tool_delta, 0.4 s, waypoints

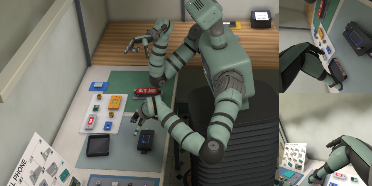R -97 913 1544, -22 46 -86, -96 -25 12, 60, tips 13 -11 103, 13 88 104, 5 36 63. L -129 1134 1315, -53 83 -14, 16 -7 -98, 60, tips 13 11 103, 13 -88 104, 5 -37 62. Base. Camera 2096, -5 59 81, 100 9 0

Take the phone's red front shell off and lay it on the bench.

R500500500500500500501t500500500i500501500m500500500 L542338486539506514500t500500500i501499500m500501500 B500500500
